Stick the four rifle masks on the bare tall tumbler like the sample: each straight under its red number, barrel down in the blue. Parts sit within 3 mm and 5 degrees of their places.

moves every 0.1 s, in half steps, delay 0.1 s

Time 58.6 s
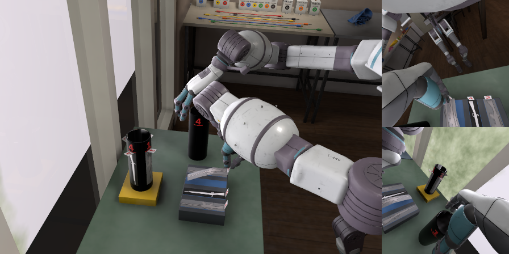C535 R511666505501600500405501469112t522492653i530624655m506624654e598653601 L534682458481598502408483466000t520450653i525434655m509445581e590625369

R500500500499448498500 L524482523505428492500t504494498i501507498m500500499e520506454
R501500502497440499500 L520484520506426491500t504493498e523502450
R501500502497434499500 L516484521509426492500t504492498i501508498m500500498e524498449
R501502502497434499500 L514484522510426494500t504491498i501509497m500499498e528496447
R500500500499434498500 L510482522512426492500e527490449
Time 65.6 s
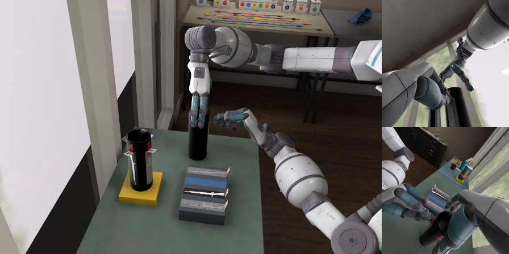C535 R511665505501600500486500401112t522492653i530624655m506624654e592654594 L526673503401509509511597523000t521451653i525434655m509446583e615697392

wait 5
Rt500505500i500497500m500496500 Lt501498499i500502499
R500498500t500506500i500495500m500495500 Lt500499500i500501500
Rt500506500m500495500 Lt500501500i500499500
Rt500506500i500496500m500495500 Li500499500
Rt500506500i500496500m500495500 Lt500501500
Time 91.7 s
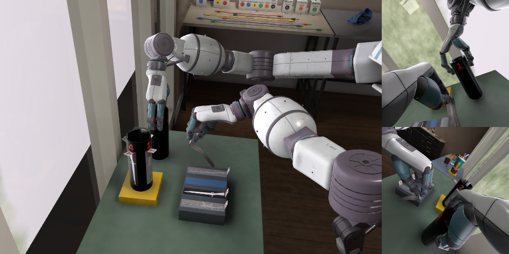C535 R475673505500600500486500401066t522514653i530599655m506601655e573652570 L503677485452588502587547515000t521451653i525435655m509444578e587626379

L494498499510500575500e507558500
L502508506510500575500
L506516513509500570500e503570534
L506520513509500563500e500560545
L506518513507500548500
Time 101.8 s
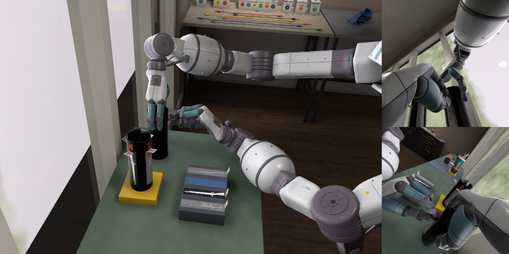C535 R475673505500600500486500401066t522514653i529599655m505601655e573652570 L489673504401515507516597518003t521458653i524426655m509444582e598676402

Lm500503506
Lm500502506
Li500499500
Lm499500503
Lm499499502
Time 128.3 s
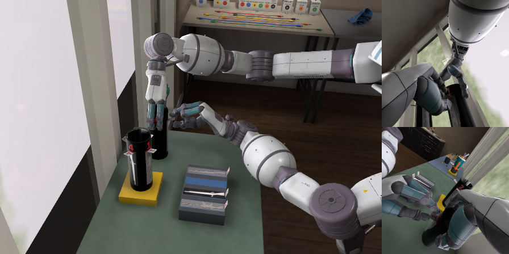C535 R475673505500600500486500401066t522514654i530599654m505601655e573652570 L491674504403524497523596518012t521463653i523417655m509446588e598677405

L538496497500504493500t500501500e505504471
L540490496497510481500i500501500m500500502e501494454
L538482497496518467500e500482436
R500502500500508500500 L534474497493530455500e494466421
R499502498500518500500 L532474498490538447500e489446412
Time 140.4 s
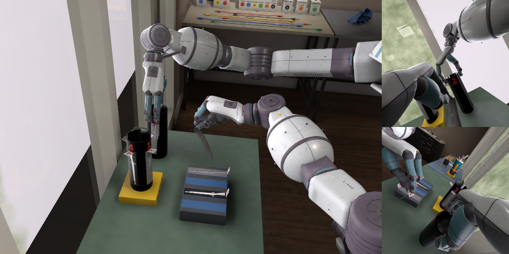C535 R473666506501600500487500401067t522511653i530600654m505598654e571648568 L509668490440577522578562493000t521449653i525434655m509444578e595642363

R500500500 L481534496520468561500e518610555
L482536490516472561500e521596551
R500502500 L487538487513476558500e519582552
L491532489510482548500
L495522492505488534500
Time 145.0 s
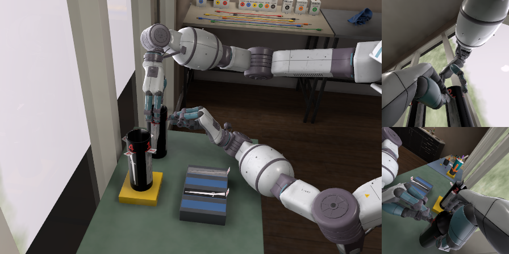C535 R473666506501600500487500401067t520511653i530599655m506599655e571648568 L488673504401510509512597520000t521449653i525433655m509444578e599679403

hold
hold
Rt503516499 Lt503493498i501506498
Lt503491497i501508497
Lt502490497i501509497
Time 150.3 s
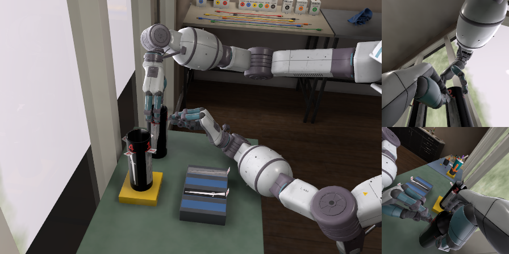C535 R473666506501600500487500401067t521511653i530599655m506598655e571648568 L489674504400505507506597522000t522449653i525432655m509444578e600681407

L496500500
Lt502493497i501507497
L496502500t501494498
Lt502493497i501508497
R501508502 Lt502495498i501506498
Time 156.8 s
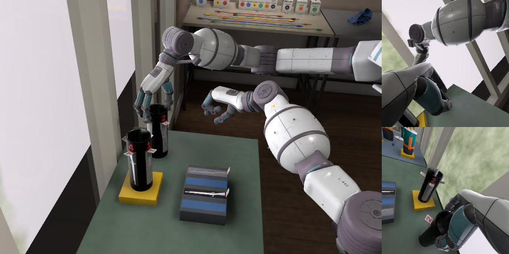C535 R473666506501600500420501440067t522511653i530599655m506598655e580650582 L523669504470592525576539449012t521464654i523419655m509446593e594644367

R499502503501564502500 L525522453475558483500
R501502502503564501500 L520520454475558487500
R500502500503558501500t500516499m500492498 L519522455477560491500
R500502500503550501500 L515522457479562492500
R500502500502540499500 L515522457481566496500
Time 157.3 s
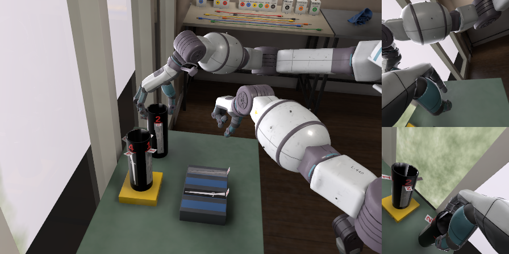C535 R473666507500600499400500492067t522511653i530599655m506598655e580652581 L532674493491599512541515410012t521464654i523419655m509446593e595627359

R500500500502528499500 L514522458480570499500
R500500500502516499500 L511522457481572500500
L510520460483574504500
L510520463484576505500e484506539
R500500500501500502500 L508518464485576507500e483494540
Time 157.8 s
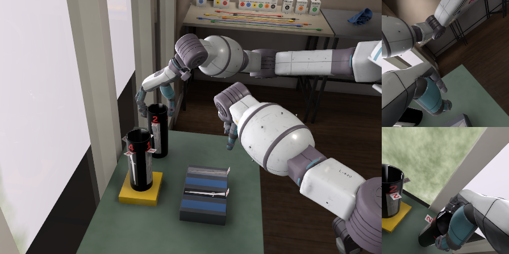C535 R473666507500600499401501514067t522511653i530599655m506598655e578652577 L536679482494600501480500402012t521464654i523419655m509446593e593632364

L505514466488576508500e482490542
R500502500500500500500 L503512467490576506500e484492541
L501512468491576508500e484484539
L501512471491576508500e485474536
L498508475494572509500e487474532
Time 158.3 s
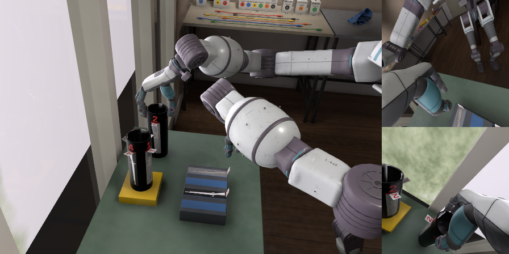C535 R472666507500600499401500515067t522511653i530599655m506598654e578652578 L538682473486599501422489438012t521464654i523419655m509446593e589630372

L498508478494564506500e491484527
L497506481496548505500e493488519
L498506485495532503500
L496506491497518502500
hold
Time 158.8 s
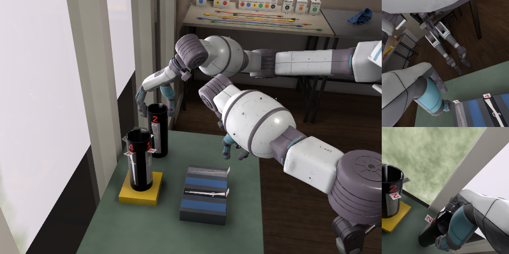C535 R473666507500600499401500515067t522511653i530599655m506598654e578652578 L538683469481598507403483484012t521464654i523419655m509446593e587626377

hold
hold
hold
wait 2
Rt500511500i499494500m500494499 L499508498t500497499i500501500
Rt500503500i500498500m500498500 L496518498t500494499i500504500
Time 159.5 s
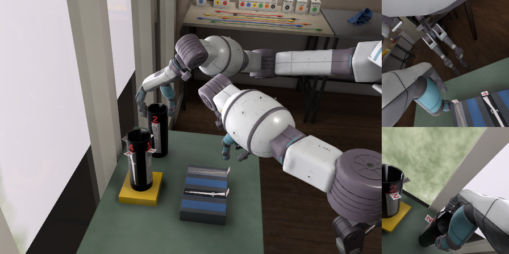C535 R473666507500600499401500514067t522511653i530599655m506598654e578652578 L538683468481598507402482487012t521464654i523419655m509446593e587626378

R499502498t500499500i500501500m500501500 L493532497t500494500
L492542498498498501500i500504500
Ri500501500m500501500 L493546500t500497500i500504500
Rt500499500i500501500m500501500 L493542500t500496500i500504500e500516507
Rt500497500i500504500m500504500 L496530500t500495500i501504500e499510506
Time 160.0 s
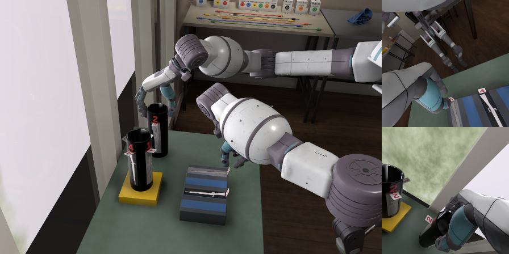C535 R472666507500600499401500514070t521509653i530601655m505600655e578652577 L536692468481598506403482486003t521458653i524424655m509446593e587631379

Rt501493500i500508500m500510500 L496516500500500500500i501505500e501504502
Rt500492500i500511500m501514500 L498506501t500495500
R500498500500498500500t500491500i500512500m500513500 Lt500495500i500504500
R500498500500494500500t500491500i500511500m500511500 Lt500495500i500504500
R500496500500486500500t500490500i500510500m500510500 Lt500500499i500505500
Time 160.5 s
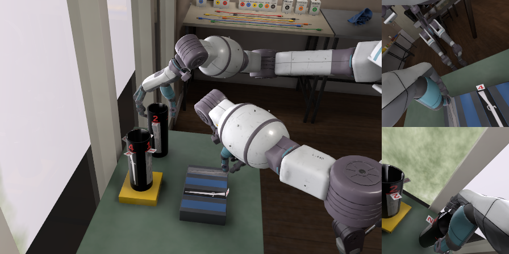C535 R472666507500600499401500514092t521501653i530612655m506613655e578652577 L535696468481598506403482486000t522452654i525430655m509446593e587632380

R501496497500472500500i500508500m500508500 Lt500497499i500502500
R501494497500460500500t500497500 Lt501493498i501504498m500500499
R502494499499448498500t500501500 Lt501487496i501508496m500501496
R500494500499442498500t500501500e511488521 Lt501490497i501506497
R500498500497438499500 Lt501490497i501507498m500500496
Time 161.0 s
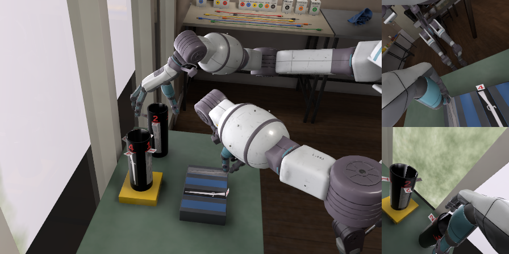C535 R473665506500600500401500485112t521491653i530624655m506624655e580652580 L535696468481598506403482486000t521450653i525433654m509446592e587632380

R502498499497438499500 Lt501489496i501508497m500500496
R501500502497438499500 Lt502488496i502510496m500500496
R501500502497438499500 Lt502486495i502511495m500500496
R501500502497438499500 Lt502485495i502512496m500500496
R501500502499438498500 Li502512496m500500496
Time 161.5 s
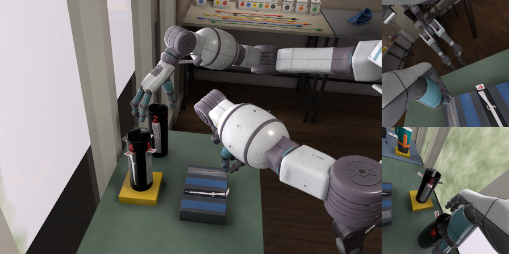C535 R473665506500600500424500435112t521492653i530624655m506624655e580650582 L535696468481598506403482486000t521449653i525434654m509446585e587632380

R500502500499438498500 Lm500500496
R500502500499440498500 L500498500m500499497
R502502499499446498500 L498496501
R501502502500452500500 L497494499t502488496i502510496m500498498
R501504502500466500500 L497492499t502493498i501506498
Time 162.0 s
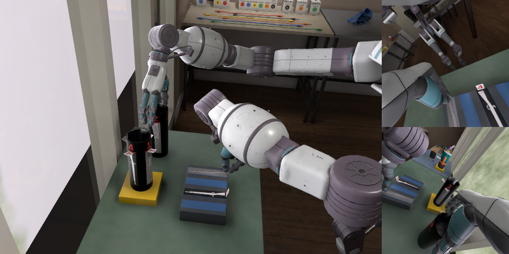C535 R473665506500600500469500405112t521492653i530624655m506624655e574649573 L535696468481598506403482486000t521449653i525433654m509445580e587632380

R500502500500478500500 L497492499t501494498i500505498
L498490501
L498490501
L498488501
L500486500t502492497
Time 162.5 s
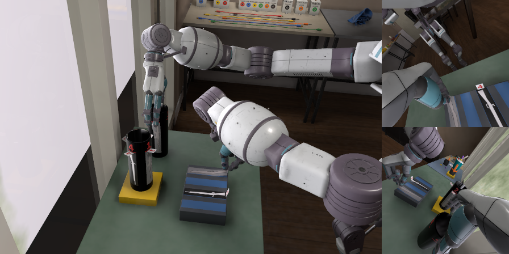C535 R473666506500600500487500401112t521492653i530624655m506624655e571647569 L534694468481598506403482486000t521450653i525433654m509444578e587631381

L500480500t502490497i501506498
L500474500t502487496i501507498
L500466500t503485495i501508497
L500462500t503485495i502509497
L496470500t503492497i501506498e498480501
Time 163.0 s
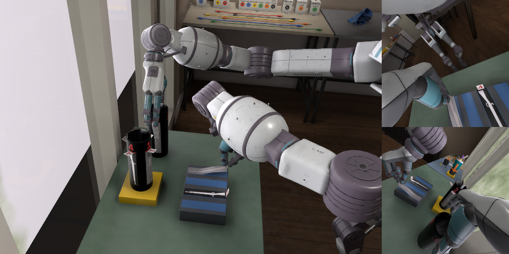C535 R473666506500600500487500401112t521492653i530624655m506624655e571647569 L534688468481598506403482486000t521449653i525433654m509444578e586629381

L496480500t502494498i500504499e498482501
hold
L500498500
Li501505498
hold
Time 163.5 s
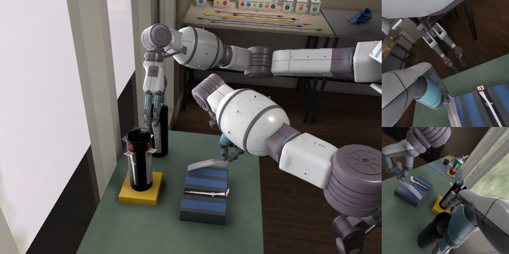C535 R473666506500600500486500401112t521492653i530624655m506624655e571647569 L533684468481598506403482486000t521449653i525433655m509444578e586626381

hold
hold
R501500502t500502500i500499500m500499500 L499498503500492500500
Rt500505500i500496500m500496500 L502498506501482497500
R502500503t500505500i500496500 L502496511501466497500
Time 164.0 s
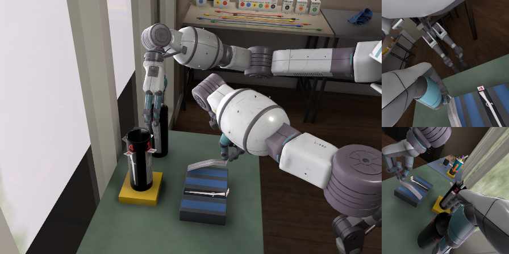C535 R473666506500600500487500401111t521492653i530624655m506624655e571647569 L533684468481598505403482484000t521449653i525433654m509444578e586626381

R503500505t500505500i500496500m500496500 L504494514501450494500e506504480
R503500505t500505500i500496500m500496500 L504490517501438494500t503492498e507502474
R502500503t500505500i500496500m500496500 L501488521503430493500t503491498i501507498e510504467
R501500502t500505500i500496500m500495500 L502488525505426492500t503489497i501508497e512506464
Rt500504500i500497500m500495500 L500488526506426491500t503488496i501510496e515504460
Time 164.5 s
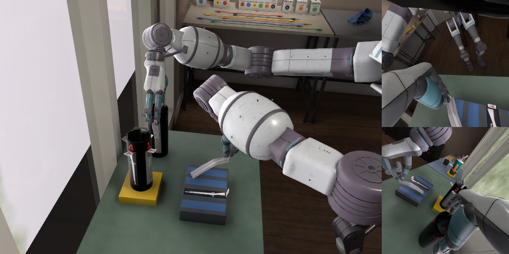C535 R474665507500600500486500401096t522501653i530616655m506618655e572648570 L534681472484599498419486442000t521449653i525433654m509444578e588627376

Rt500504500i500496500m500495500 L498484527507426493500t504487495i502512495e515502460
Rt500504500m500495500 L496482527508428495500t503485494i502513495e515498460
Rt500504500i500496500m500495500 L493482530511428495500e516496459
Rt500504500i500496500m500495500 L492482531514426496500e515488460
Rt500504500m500495500e499494503 L488480534516426495500t504486495e514482463
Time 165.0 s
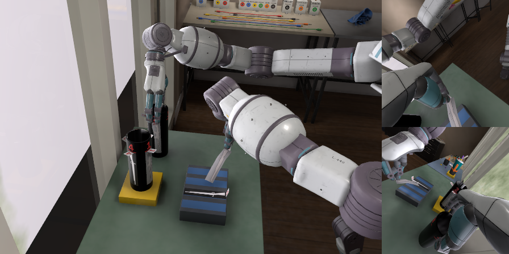C535 R474666507500600500486500401084t522507653i530611655m506610655e572647570 L533678479494600495472494404000t521448653i525433654m509444578e591626367

Rt500504500i500496500m500495500 L487478535517428496500e513476468
Rt500504500i500496500m500495500 L485476536519432500500e512470471
Rt500499500i500496500m500495500 L484478534520434501500
Ri500496500m500495500 L479478535522436505500e508498483
Ri500496500m500495500 L478480536521436508500e503548498
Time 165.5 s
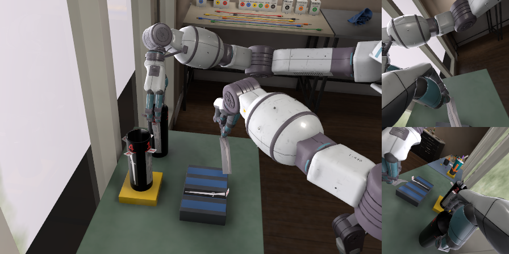C535 R474666507500600500486500401073t522510653i530605655m506602655e572647570 L529671489496600508540509409000t521448653i525433654m509444578e594619360

Rt500499500i500496500m500495500 L474484533524436511500e504574502
Ri500495500m500500499 L469484534527436516500e502574511
Ri500495500 L467486530528440522500
Ri500495500 L467488526529442527500
Rt500504500i500498500m500498500 L463496517530444533500e504590533
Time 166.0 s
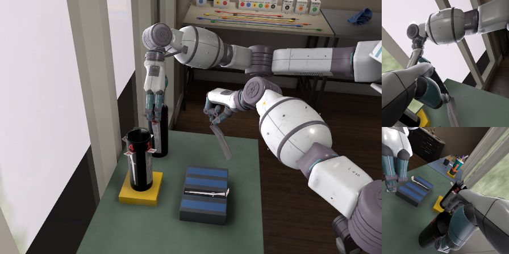C535 R474666507500600500487500401071t522508653i530599655m506600654e572647570 L521667497478595522577530443000t521448653i525433654m509444578e594634362

Rt500511500i500495499m500496500 L462504508530446540500e507586533
Rt501517500i500492499m500494500 L465510501528452544500e515600538
Rt501516499i500491498 L467520493526456548500e524618541
Rt501516499i500489499m500493499 L469526484523460551500e534620542
L472534475519466556500e541616538
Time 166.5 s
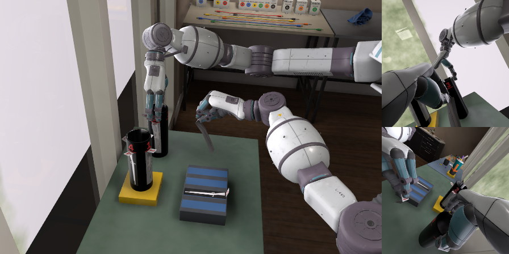C535 R474666507500600500487500401067t521511653i530599655m506599655e572647570 L510667499439575526576565492000t521448653i525433654m509444578e597659371

L475536468518468557500e542602535
L480540468517472556500e537586536
L482536471513478551500e529564534
L488528477508484538500e519540526
R501502502 L493518485503490527500
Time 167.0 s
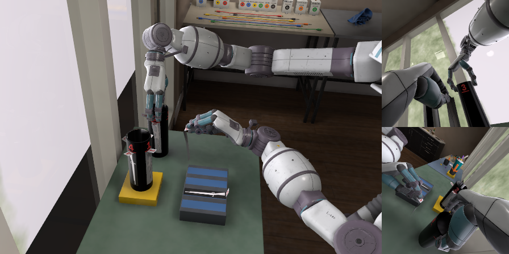C535 R474666507500600500487500401067t522511653i530598655m506598654e572647570 L503674490407535515537591519000t521448653i525433654m509444578e606682379

L498508494t504488496i502510496
R500502500 L499506498500498504500t504493498i501506498
Lt504495499i501504499
hold
Lt503494498
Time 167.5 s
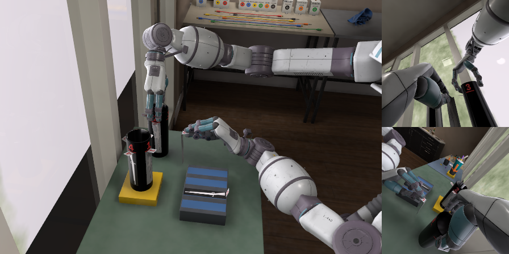C535 R474666507500600500487500401067t522511653i530598655m506598654e572647570 L502676488403523512525594522000t522449653i525432654m509444578e607685382

R500504500
hold
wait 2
L497500507499500503500
L495498515499500506500
L492498529498500508500
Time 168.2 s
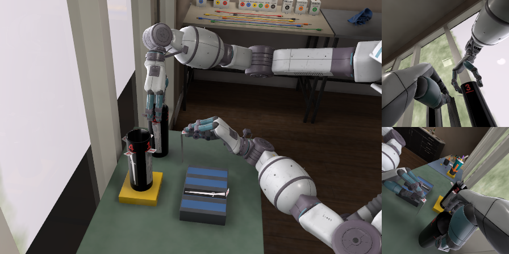C535 R474666507500600500487500401067t522511653i530598655m505598654e572647570 L502676489403522511524595522000t522449653i525432655m509444578e607685383

L488498541498502511500e486494537
R498506501 L486496552497502514500e482490550
L481494552495502515500e481488555
L478498547497502514500e484490553
R498508501 L475500535498502511500
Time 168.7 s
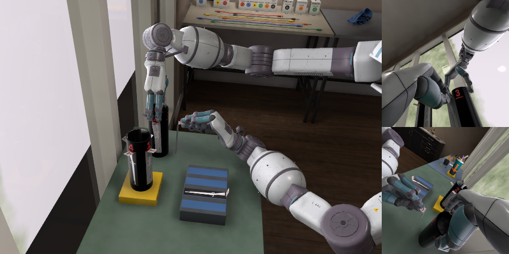C535 R474666507500600500487500401067t522510653i530598655m505598654e572647570 L498674501401511512513597519000t522449653i525432655m509444578e604684393

L476500522
L479500511499500503500
L483502504
L488502500
hold
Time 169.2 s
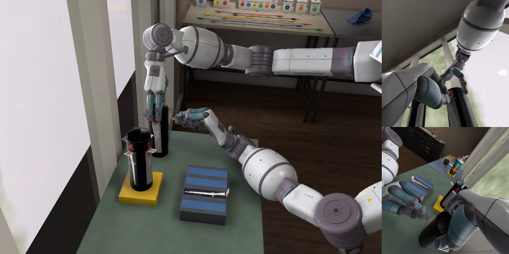C535 R474666507500600500486500401067t522510653i530598655m505598654e572647570 L493674505401506512509598518000t522449653i525432655m509444578e601682401

hold
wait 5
L497502502500502500500
L494502502
L491500501499502498500
L491500501501502497500
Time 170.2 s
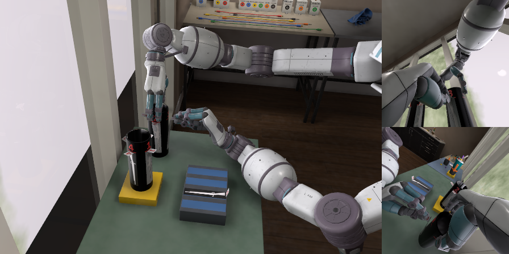C535 R474666507500600500486500401067t522510653i530598655m505598654e572647570 L492674505401507513509598518000t522449653i525432655m509444578e601682402

L491500501501502497500
L492502503
L492500503
Rt499516499i499490499m501494499 L492502503
L491500501499500498500
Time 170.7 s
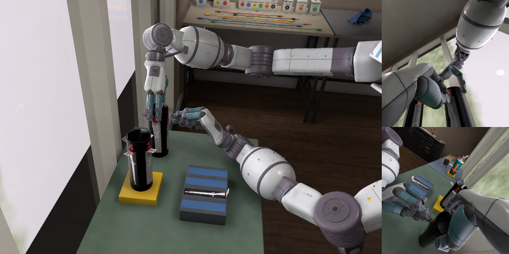C535 R474666507500600500486500401067t522510653i530598655m505598654e572647570 L490674505401508514511598518000t522449653i525432655m509444578e601681402

L494502502
L494502502
L494502502
Lt503493498i501508497
L494502499t503492498i501509497
